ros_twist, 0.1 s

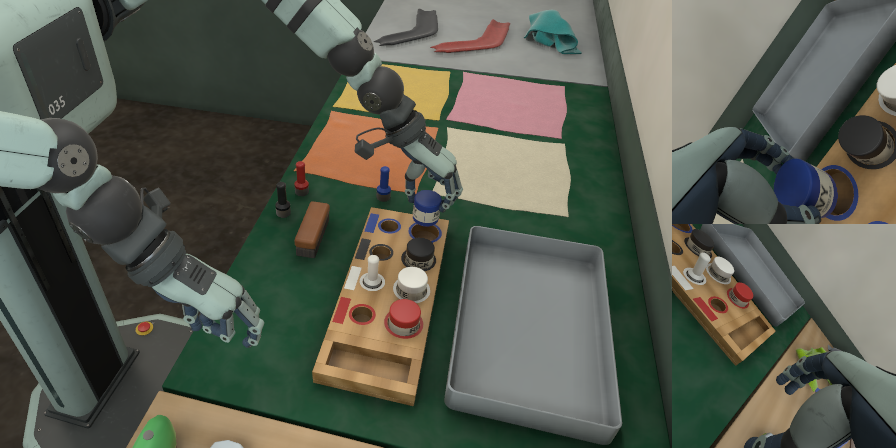R 464 -246 140, -1 0 -100, 100 3 -1, 55, tips 12 5 104, 20 73 105, 5 74 105, -8 34 55. L 658 126 90, 0 0 -100, -100 7 0, 38, tips 13 -11 105, 20 -62 105, 6 -61 105, -8 -36 47. Base. Camera 717 -619 681, -21 72 -66, 96 28 -1

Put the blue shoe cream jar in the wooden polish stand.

right_twist: {linear: {x: 0.000, y: 0.000, z: 0.000}, angular: {x: 0.00, y: 0.00, z: 0.00}}
right_gripper: {position: 0.056}
right_thumb: {thumb_x: 0.000, thumb_y: 0.000, thumb_z: 0.000}
right_index: {index_x: 0.000, index_y: 0.000, index_z: 0.000}
right_middle: {middle_x: 0.000, middle_y: 0.000, middle_z: 0.000}
right_ring: {ring_x: 0.000, ring_y: 0.000, ring_z: 0.000}
left_twist: {linear: {x: 0.011, y: -0.007, z: -0.057}, angular: {x: 0.00, y: 0.00, z: 0.00}}
left_gripper: {position: 0.023}
left_thumb: {thumb_x: 0.000, thumb_y: 0.000, thumb_z: 0.000}
left_index: {index_x: 0.000, index_y: 0.000, index_z: 0.000}
left_middle: {middle_x: 0.000, middle_y: 0.000, middle_z: 0.000}
left_ring: {ring_x: 0.000, ring_y: 0.000, ring_z: 0.000}
cmd_vel: {linear: {x: 0.000, y: 0.000}, angular: {z: 0.00}}
